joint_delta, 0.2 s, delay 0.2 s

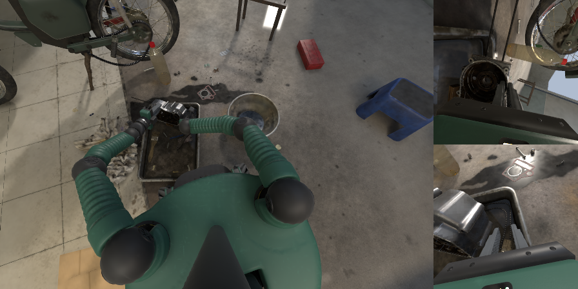R joints 9 116 70 61 35 -58 98, 642 -25 33, 55 -13 -83, -27 -96 -3, 30. L joints 32 104 43 57 81 25 108, 734 134 131, 75 -53 -39, 33 -21 92, 8. Torso joints 54. Base. Head -17 69. Camera 87 -15 1015, 34 -11 -93, -29 -96 0

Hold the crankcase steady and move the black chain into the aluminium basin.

R484498482471515524506500 L504502507503507494478492
